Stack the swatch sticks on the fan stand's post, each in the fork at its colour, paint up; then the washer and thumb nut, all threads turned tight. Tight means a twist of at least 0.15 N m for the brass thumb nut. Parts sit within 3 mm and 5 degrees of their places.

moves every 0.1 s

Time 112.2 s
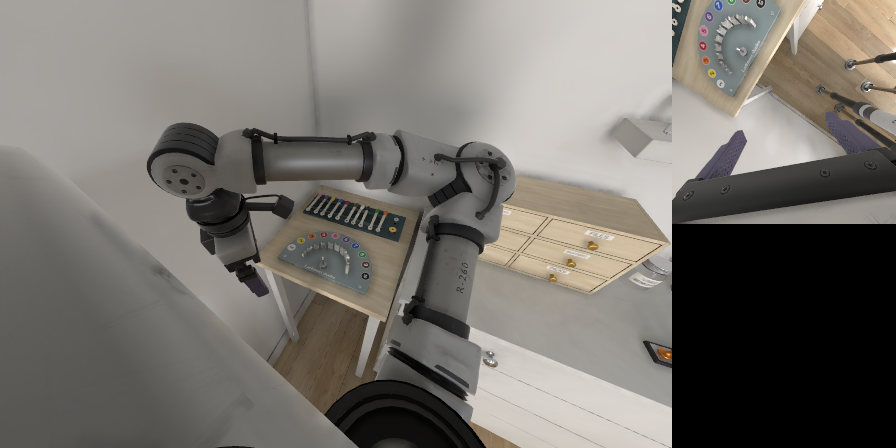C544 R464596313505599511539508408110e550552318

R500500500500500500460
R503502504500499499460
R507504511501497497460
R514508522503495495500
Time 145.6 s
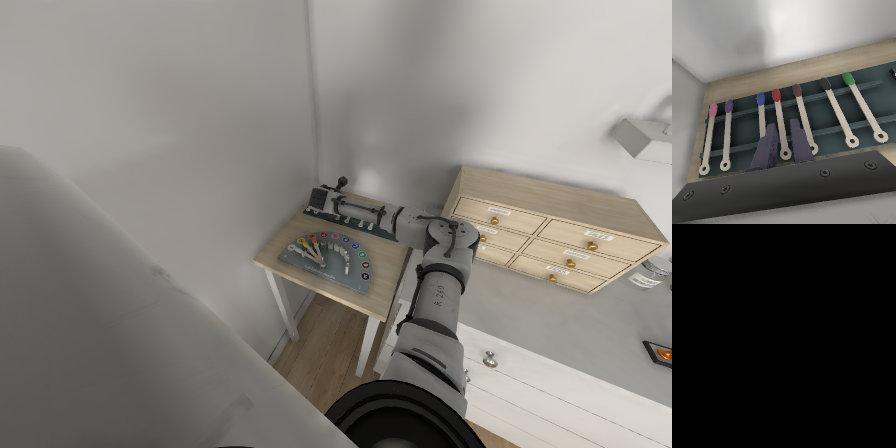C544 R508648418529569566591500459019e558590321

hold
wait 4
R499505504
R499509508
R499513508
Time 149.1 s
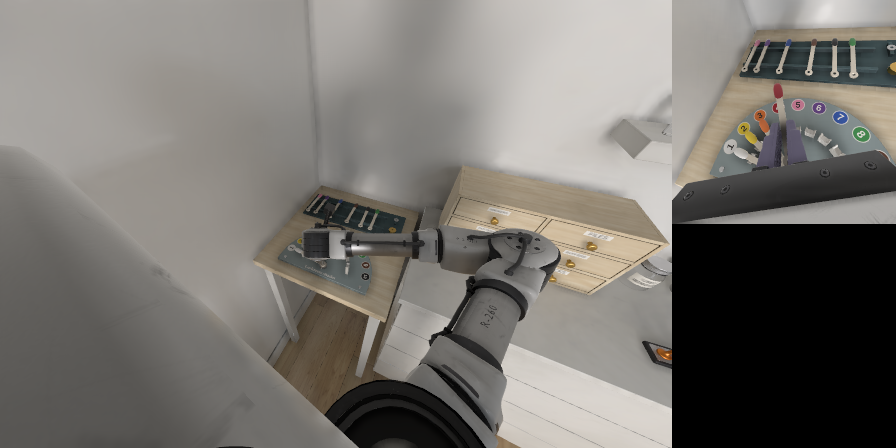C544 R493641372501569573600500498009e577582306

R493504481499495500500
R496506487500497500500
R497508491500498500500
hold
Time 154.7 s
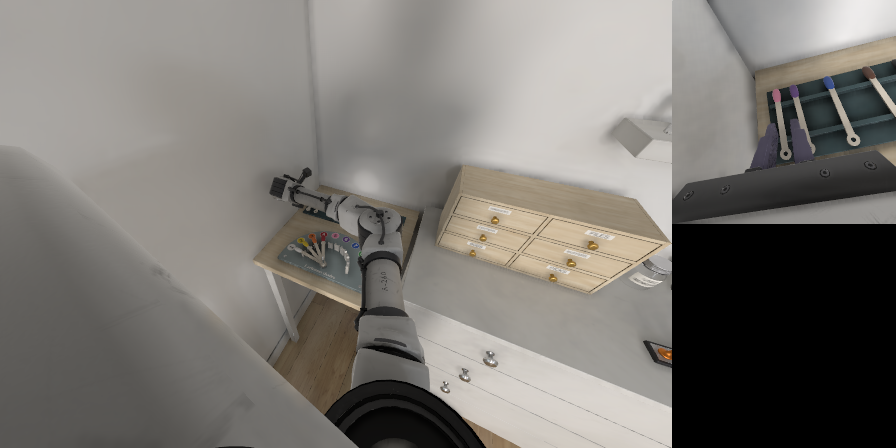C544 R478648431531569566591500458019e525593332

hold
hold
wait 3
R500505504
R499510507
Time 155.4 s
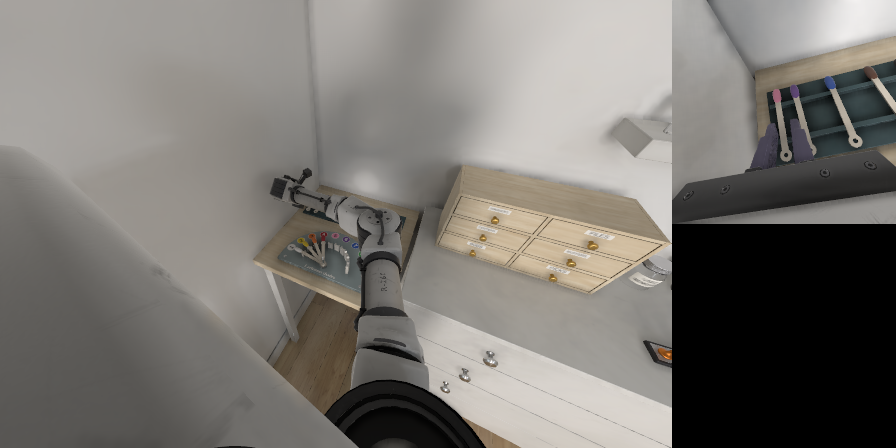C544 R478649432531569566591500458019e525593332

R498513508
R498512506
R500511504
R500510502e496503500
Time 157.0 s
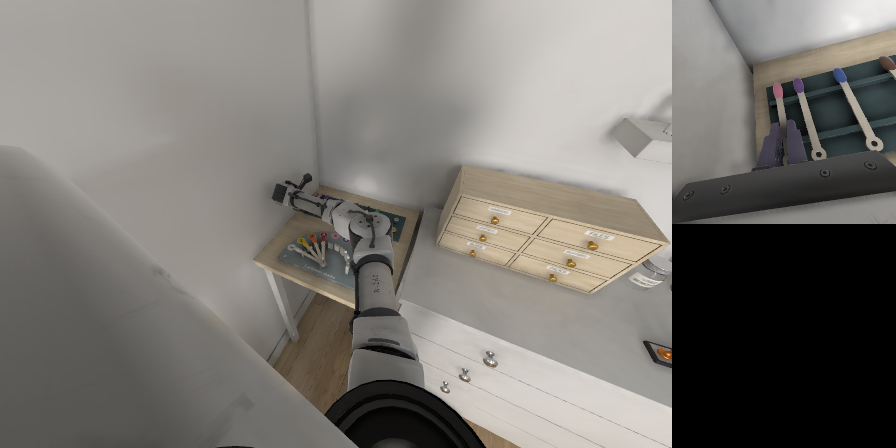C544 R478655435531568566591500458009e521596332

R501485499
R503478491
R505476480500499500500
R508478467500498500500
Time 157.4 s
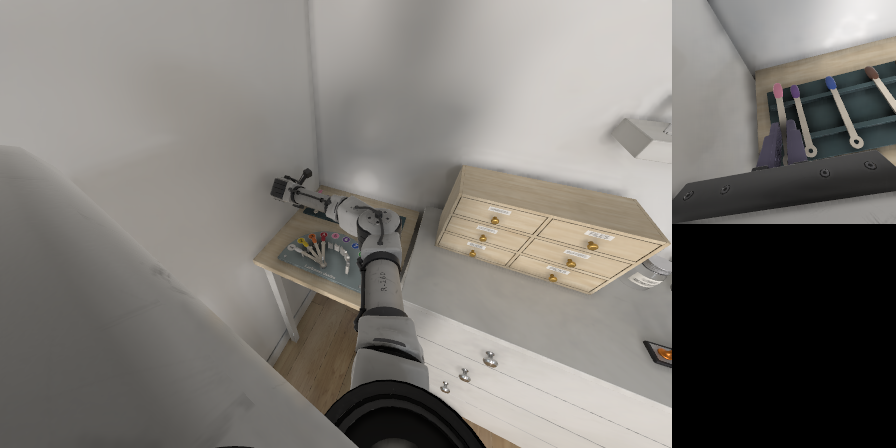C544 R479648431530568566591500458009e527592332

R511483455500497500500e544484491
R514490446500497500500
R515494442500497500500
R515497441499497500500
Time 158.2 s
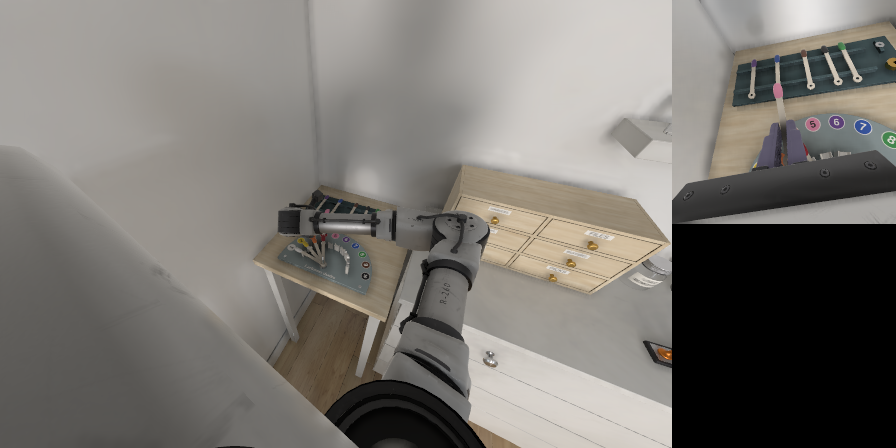C544 R490640386524568569595500468009e561585319

R511499456500498500500
R509501466500498500500
R507502475
R505502481499499500500
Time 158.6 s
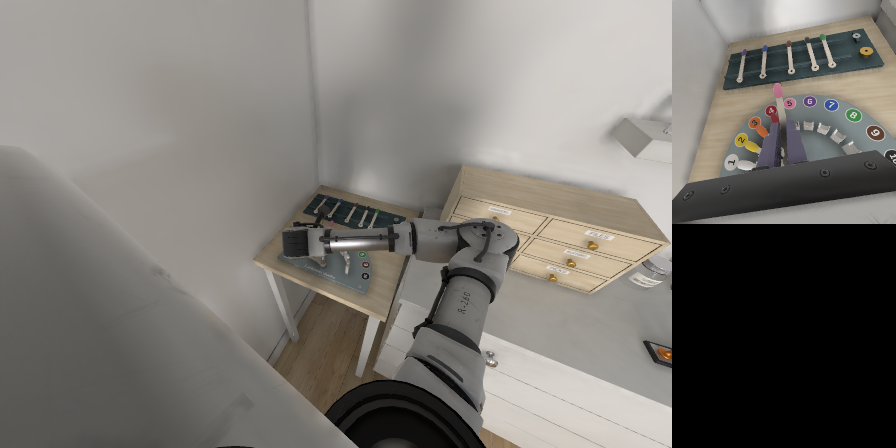C544 R494640372521568570595500470009e568584314

R503504484
R502506489
R502507493
R501505496
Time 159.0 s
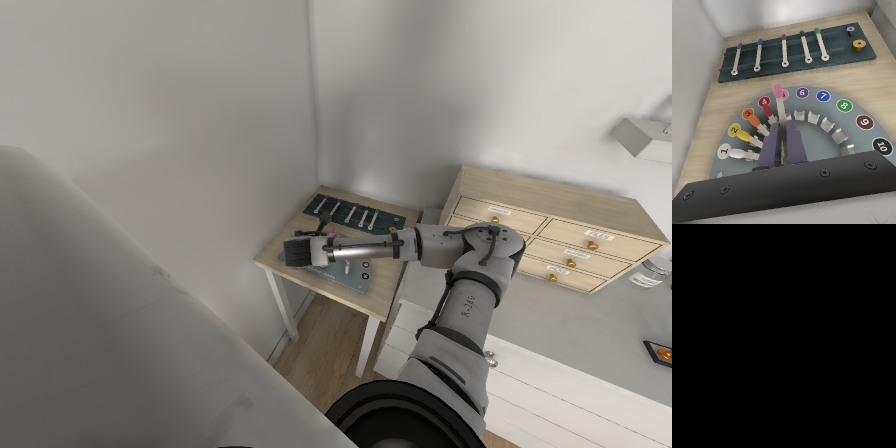C544 R495642366521568570596500471009e570585312

hold
hold
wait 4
R500501500500499500500
R500503500
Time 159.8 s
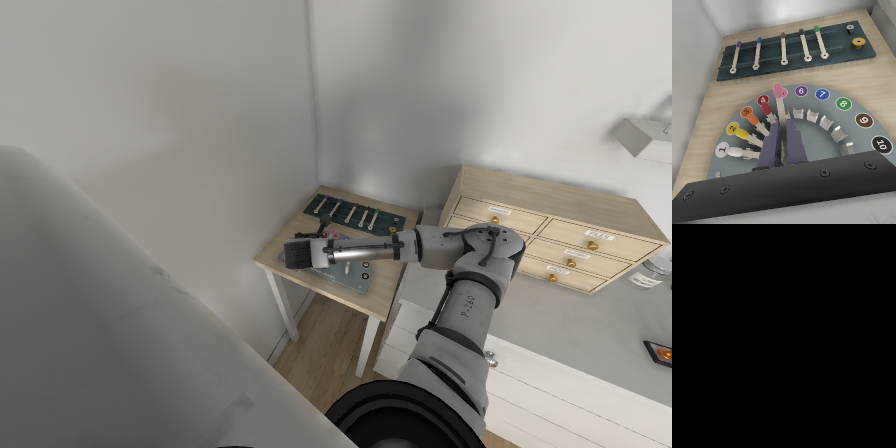C544 R495643366521569570596500471009e570585312

R500504500
R500505500
R500504500
R500504500
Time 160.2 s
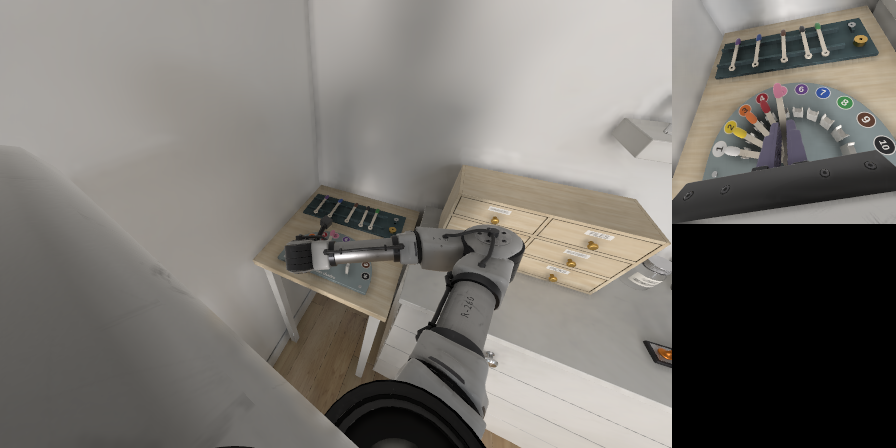C544 R495645366520568570596500472009e570586312

R500504501
R500505501
R500505501
R500506501
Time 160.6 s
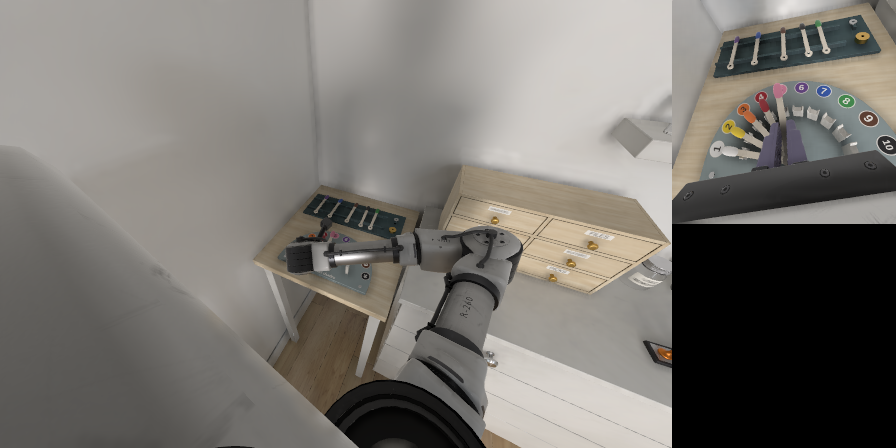C544 R495646366520569570596500472009e570587312

R500506501
R500506500
R500505500
R500506500
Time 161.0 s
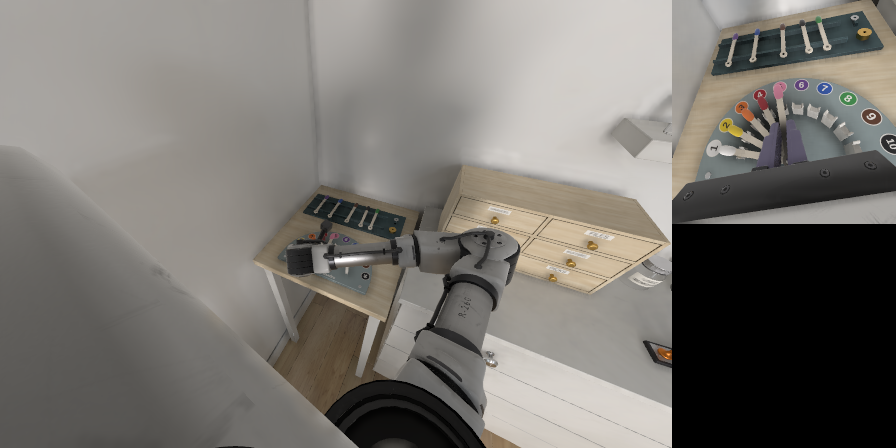C544 R495649366520569570596500472009e570589313

R500506500
R501505500
R501504500
R500502500
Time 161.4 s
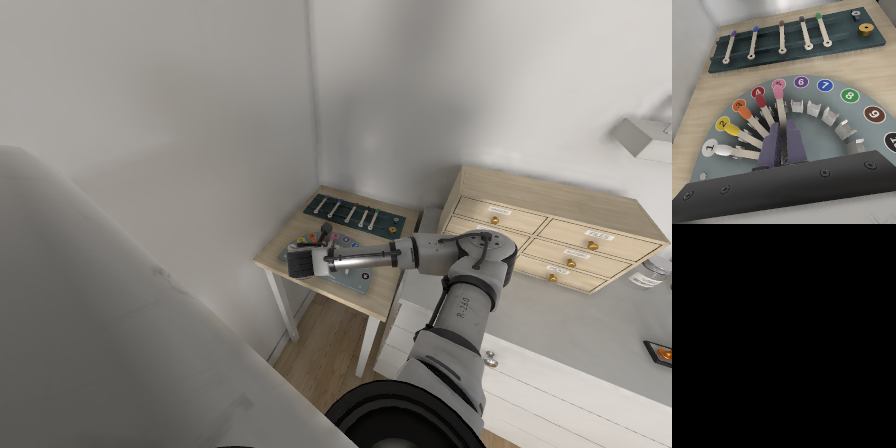C544 R495651366520568570596500472009e570590313

hold
hold
R500500500500500500510
hold
hold
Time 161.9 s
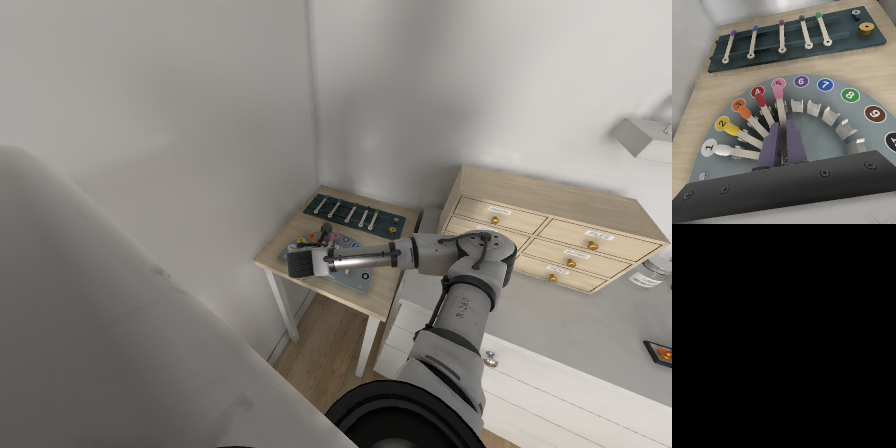C544 R495651366520569570596500472011e570590313

hold
hold
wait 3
R500493500
R500486501
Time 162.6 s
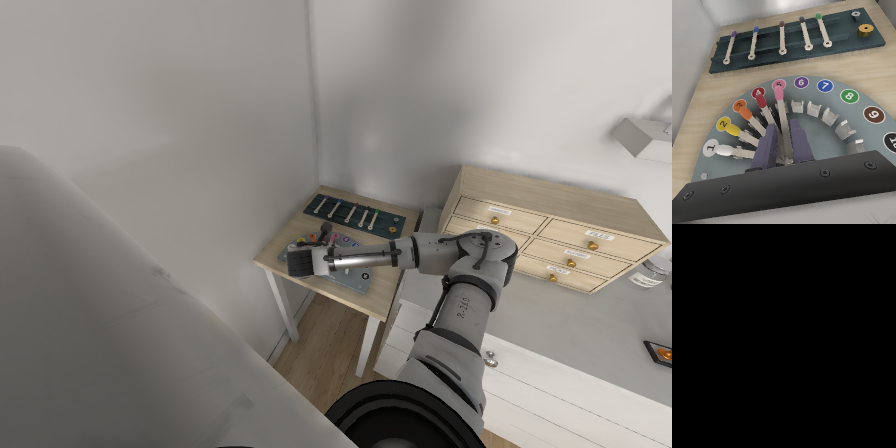C544 R495649366520569570596500472019e570589312

R499480508
R498480518501501500500
R495485532500502500500
R494492542500503500500
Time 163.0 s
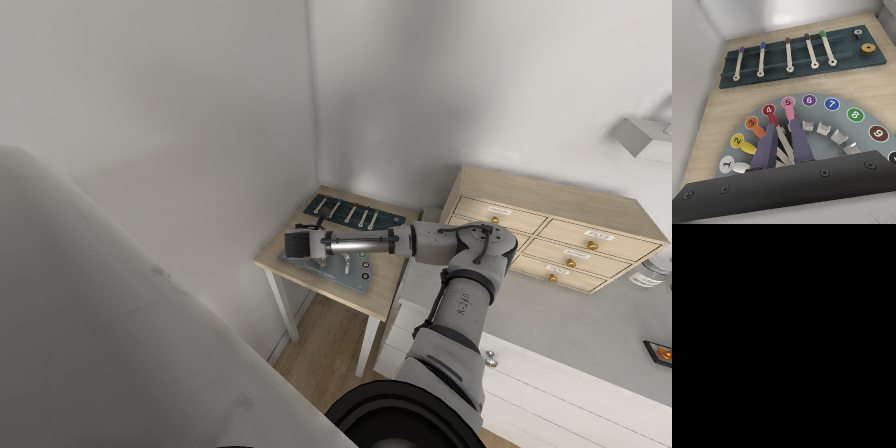C544 R494642376522568570595500470019e568586314

R492497552500503500500e479496516
R492500557500503500500
R492501560501504500500
R492502559501504500500
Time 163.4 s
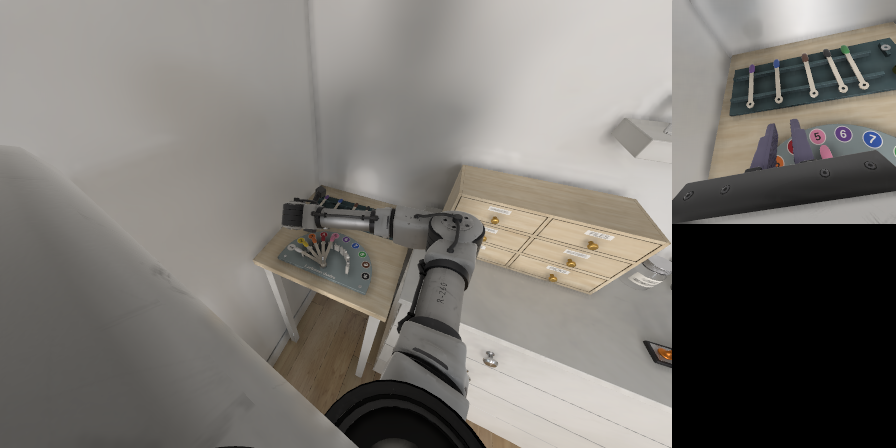C544 R490642399526568568593500464019e558586321

R491502557500503500500
R492501554500503500500
R493503546
R495505537501502500500
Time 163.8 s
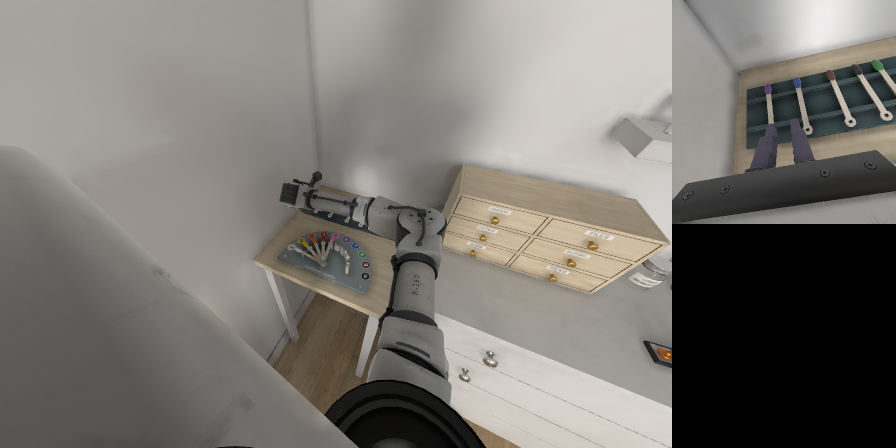C544 R487643419529569567592500461019e544588327

R496507528
R497508522501501500500
R498510514
R499510507
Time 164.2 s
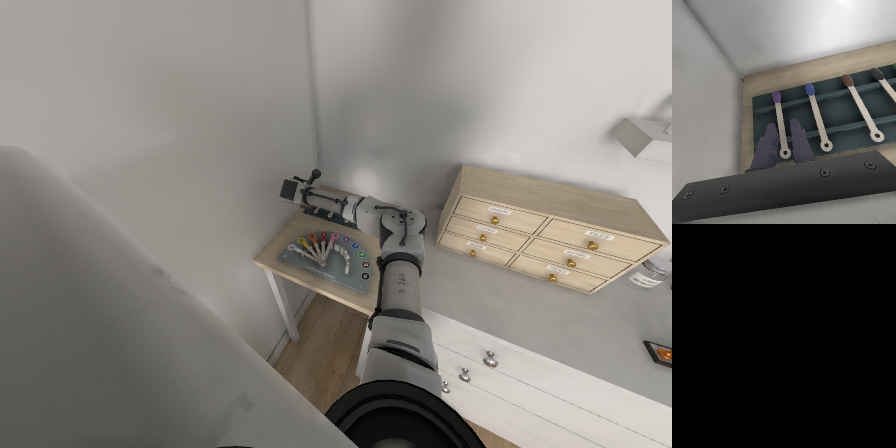C544 R486647427530568567591500459019e536591330

R500507502500500500500
hold
hold
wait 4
R499505504
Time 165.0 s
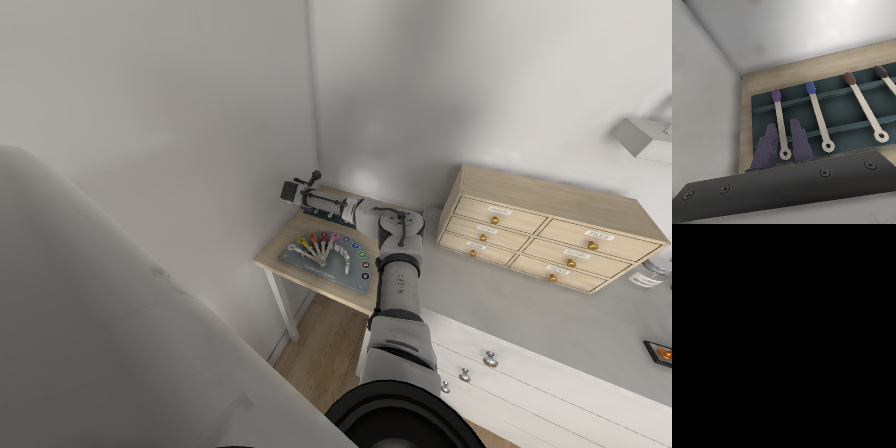C544 R486648428530568567591500459019e536592330

R499510508
R498513509
R499512507e493503501
R500511504
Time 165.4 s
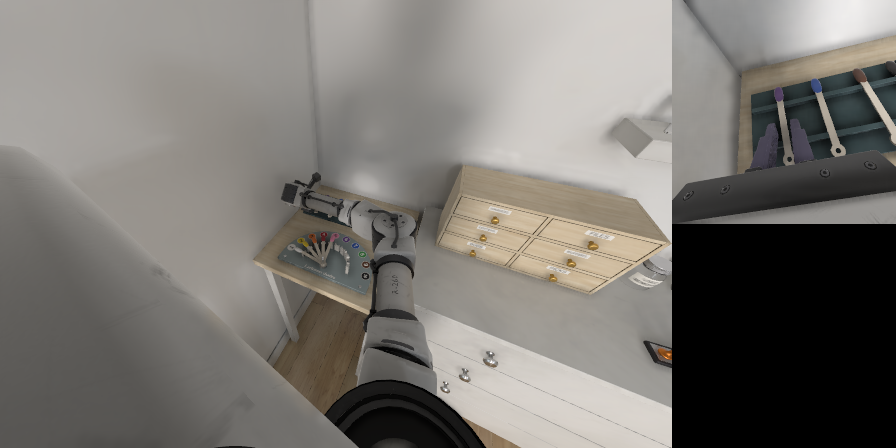C544 R486652431530568567591500459019e532594331

R499509501
R500506500
hold
hold
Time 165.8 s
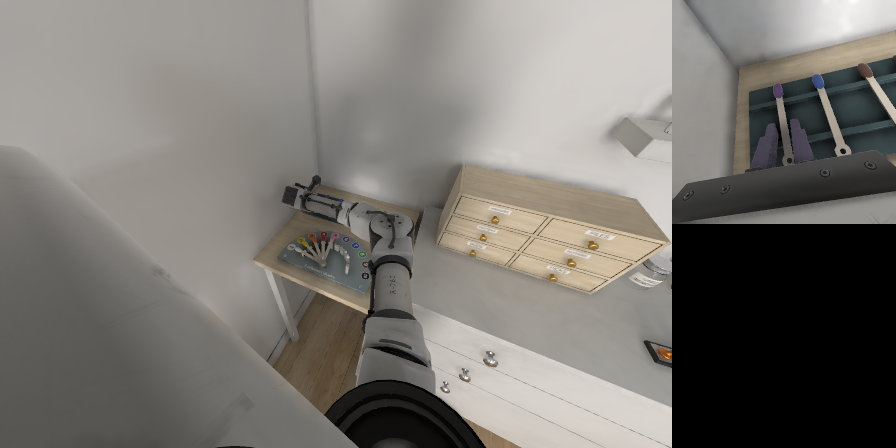C544 R486655431530568567591500459019e532595331

R500500500500500500481
hold
hold
hold
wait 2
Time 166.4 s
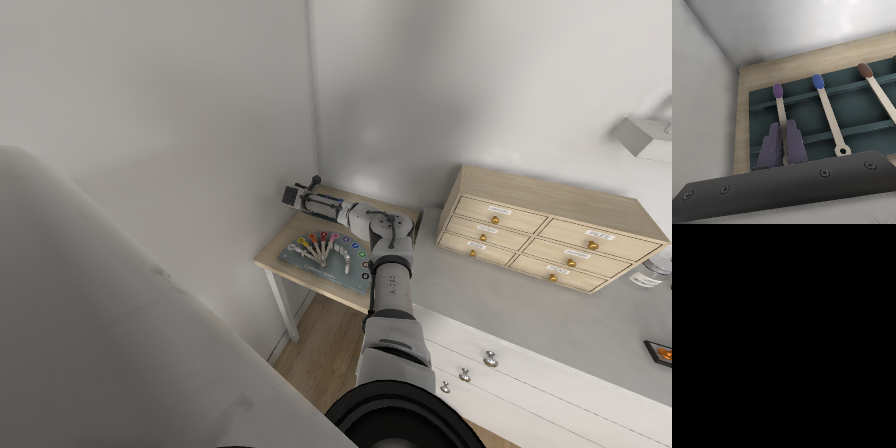C544 R486655431530568567591500459009e532595331

hold
hold
R500492500
R500484498
R502476489500501500500
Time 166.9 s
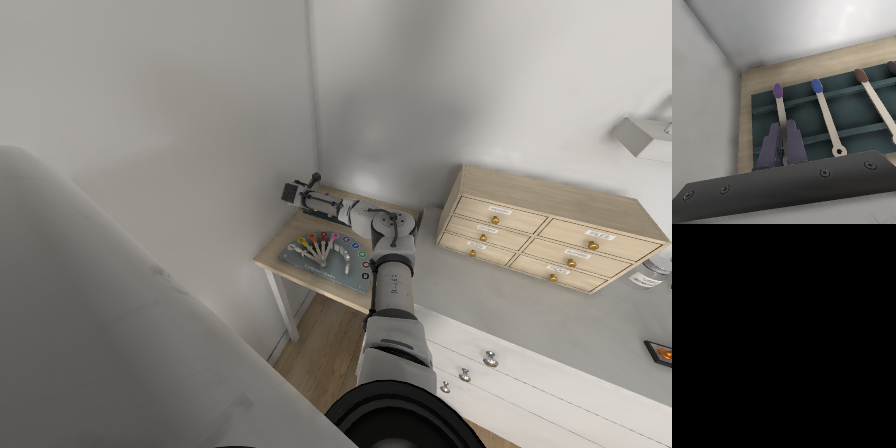C544 R486651430530568567591500459009e532594331

R504473476500502500500
R507477460500504500500
R510485447500504500500e534487489
R512492439499505500500e533489488
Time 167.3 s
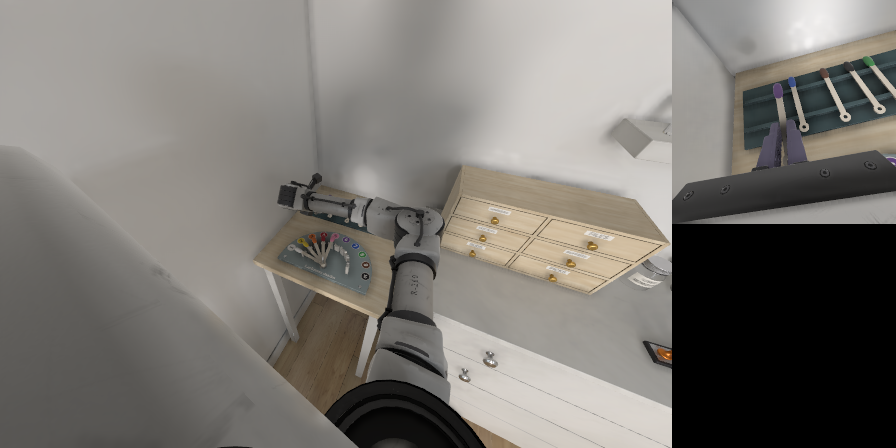C544 R489643413532568566590501455009e543589328

R512495436499506500500
R512497435499506500500
R512496435499506500500
R511497439499505499500
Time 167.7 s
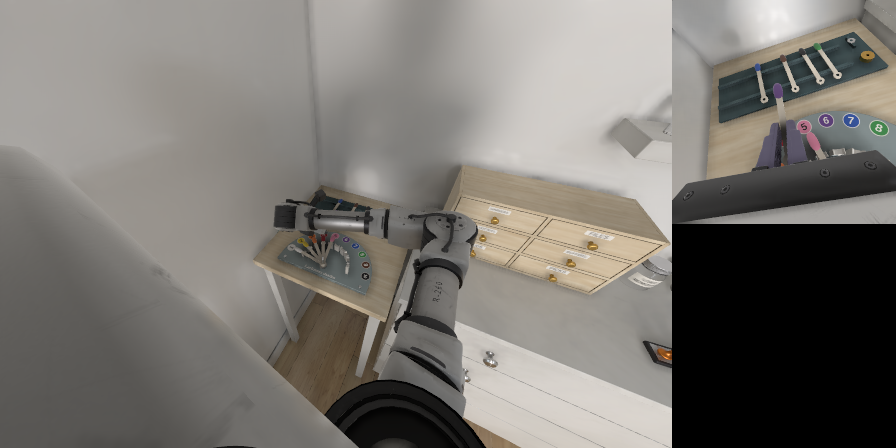C544 R494641387537568563586501449009e555587322

R510498445499505499500e514497492
R508500456500504500500e509489494
R506501466500503500500e504483497
R504502476499503500500e501479499
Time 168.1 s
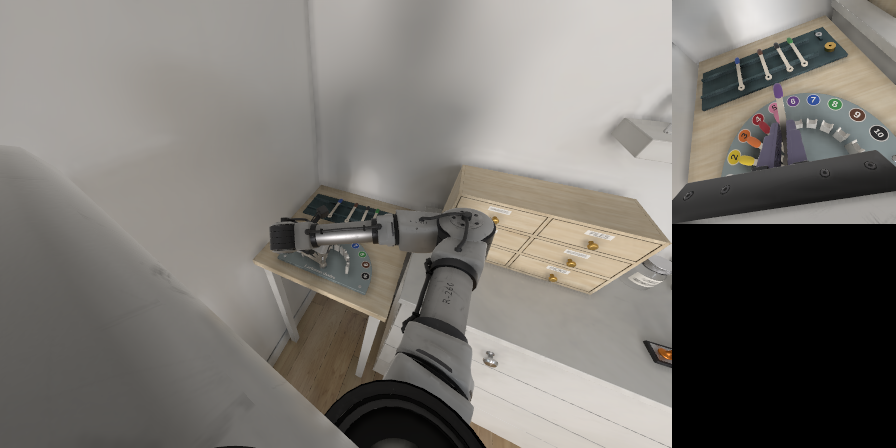C544 R497640370540568562583501445009e560583320

R503504482e499481500
R502506487e499489500
R502507491500501500500
R501506495
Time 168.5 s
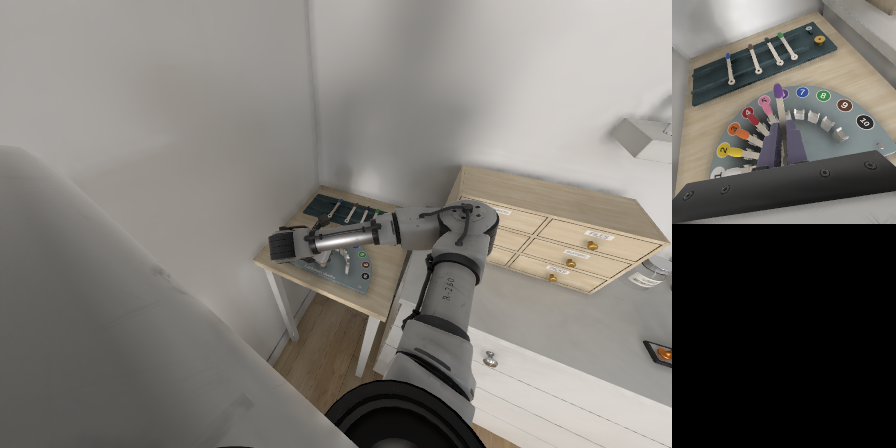C544 R498643365541568560582500443009e560578320

hold
hold
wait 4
R500502500
R500504500
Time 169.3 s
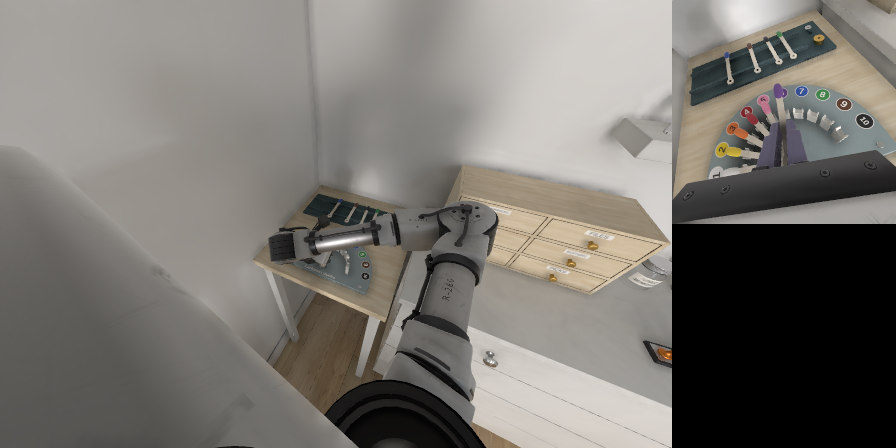C544 R498643365541568560582500443009e560579320

R500505500
R500505500
R500504500
R500504500
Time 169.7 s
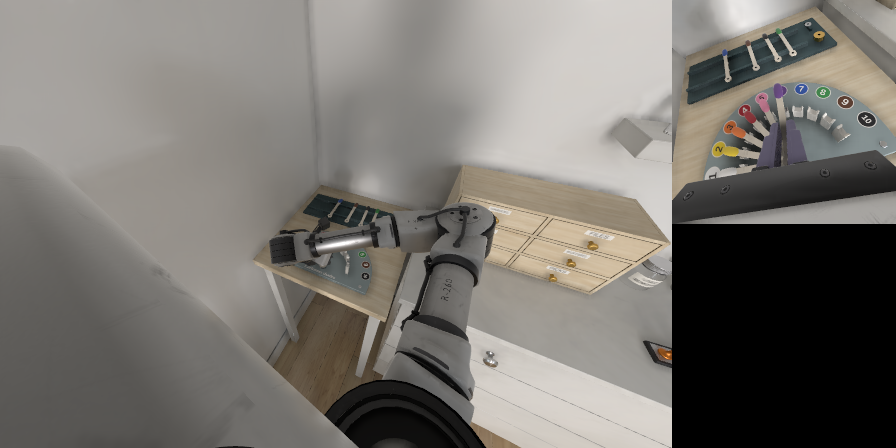C544 R498645365541568560582500443009e560580320

R501504500
R501505501
R501505501
R500506501
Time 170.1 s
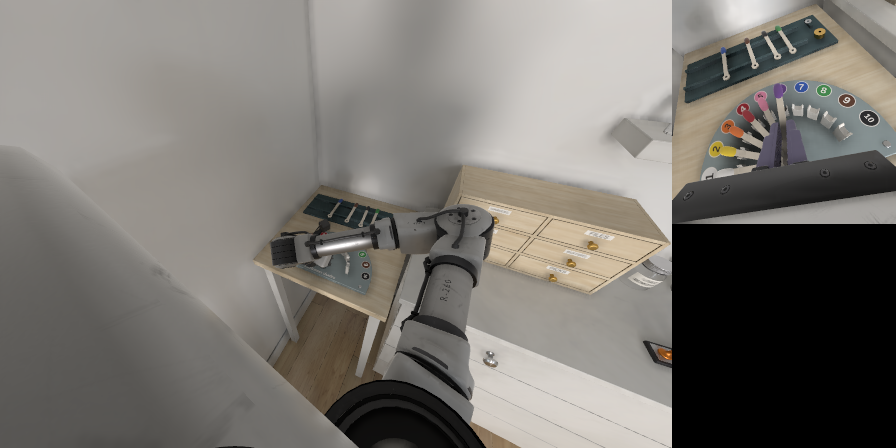C544 R498647365541568560582500443009e560581320

R500506500
R500506500
R500506500
R500507500
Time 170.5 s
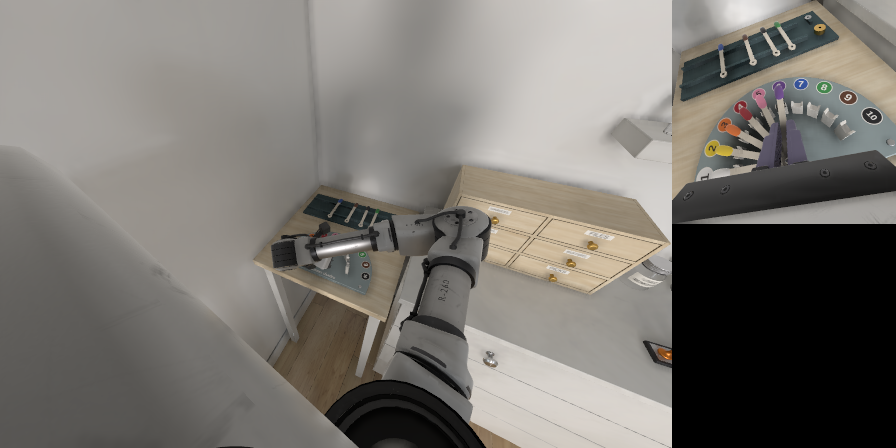C544 R498649365541568560582500443009e559582320

R500505500
hold
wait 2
R500500500500500500510
hold
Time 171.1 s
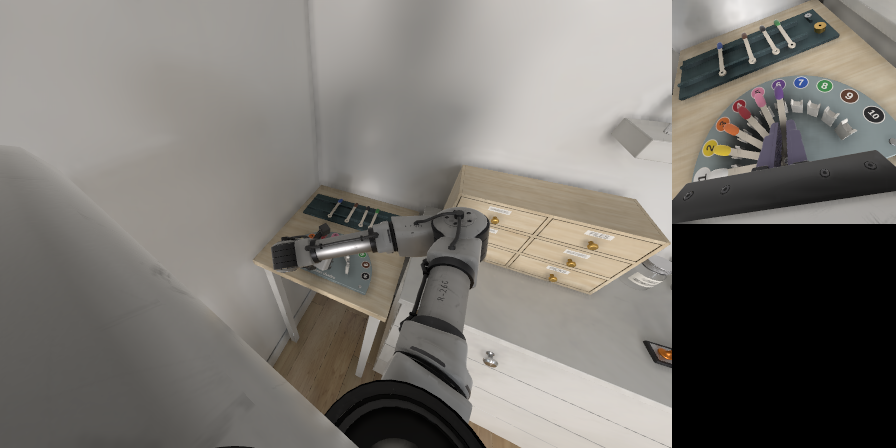C544 R498650365541568560582500443009e559583320

hold
hold
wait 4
R500493500
R500485502
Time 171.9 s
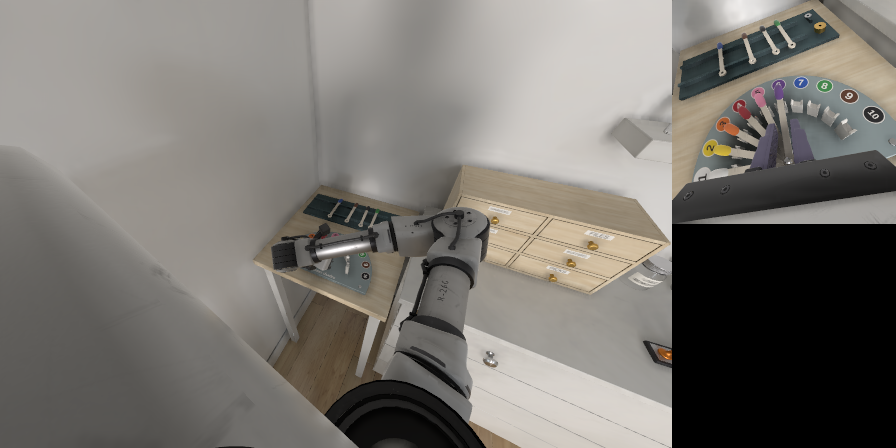C544 R498649365541568560582500443019e559582320

R501481511500499500500
R501482523500498500500
R502487538500497500500
R503494550500496500500e498493501
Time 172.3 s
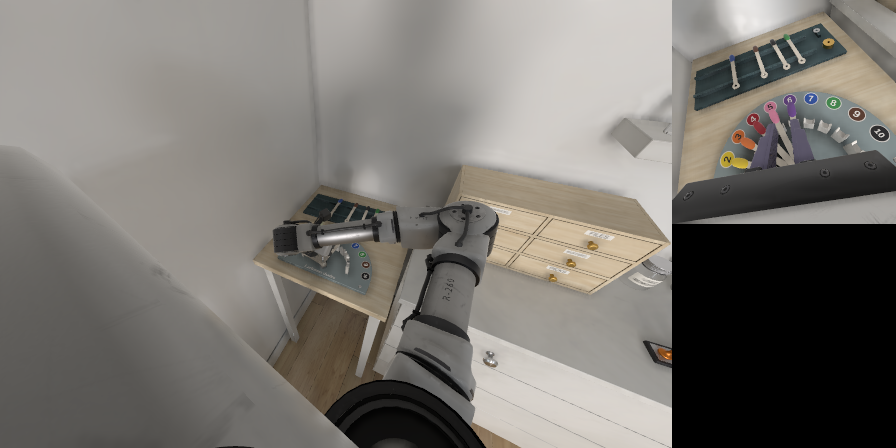C544 R498642374540568561584500445019e560578320

R503499558500495500500e495496503
R503501562500494500500e490500506
R503501563500494500500e488502507
R504501561501494500500
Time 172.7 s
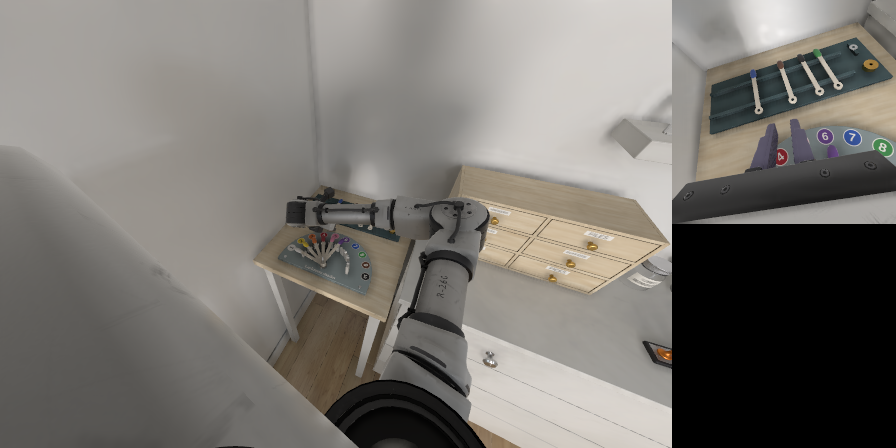C544 R500643398536569563587500451019e556578322

R503503553501495500500
R502504544501496500500
R500506533500497500500
R501508525500497500500
